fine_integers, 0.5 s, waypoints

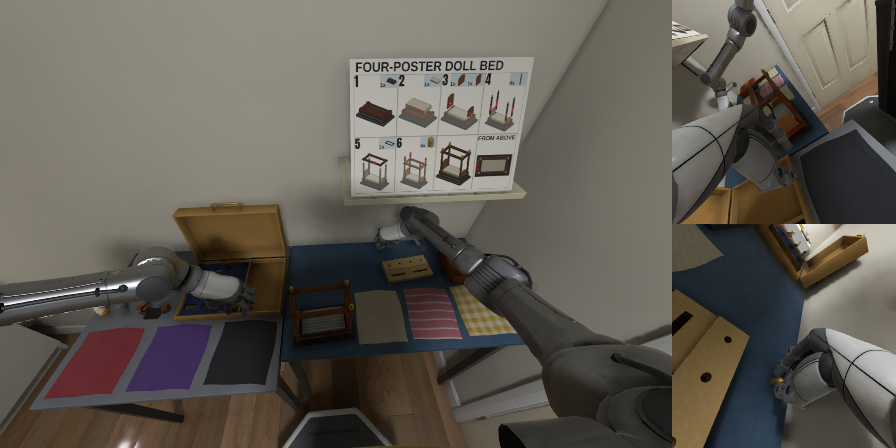R 745 -256 22, 29 -4 -95, 14 99 0, 5, tips 17 40 134, 26 64 136, 7 59 135, -11 44 65. L 430 252 167, 0 -1 -100, -3 100 -1, 28, tips 15 -29 134, 25 -73 136, 6 -73 135, -11 -74 131. Base. Head -4 45. Camera 137 -5 783, 70 -5 -71, -7 -100 0
74525,-25587,2207,1986,28340,-309,499,1683,4004,13401,2588,6359,13565,717,5888,13508,-1100,4390,6487,42993,25174,16729,523,-31395,89,2821,1494,-2870,13435,2502,-7305,13581,622,-7317,13548,-1101,-7373,13150,0,0,0,-687,7848

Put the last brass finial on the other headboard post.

73610,-25464,5076,1986,28339,-308,0,1748,4599,13246,2504,5996,13466,706,5793,13464,-1098,4460,6400,43009,25181,16721,525,-31394,85,2817,1462,-2883,13432,2526,-7353,13513,619,-7321,13545,-1097,-7411,13150,-13,-2,2,-687,7843
